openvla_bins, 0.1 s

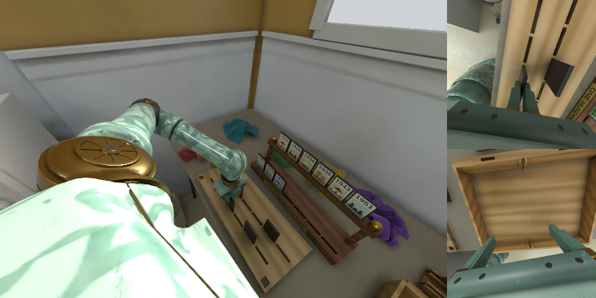R 450 437 153, 1 73 68, 61 54 -58, 110. L 24 193 613, -1 73 68, 85 -35 38, 7. Base. Camera 1406, 0 -73 -68

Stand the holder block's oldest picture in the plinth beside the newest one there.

128 128 128 128 128 128 254 128 127 127 128 128 128 0 128 128 128
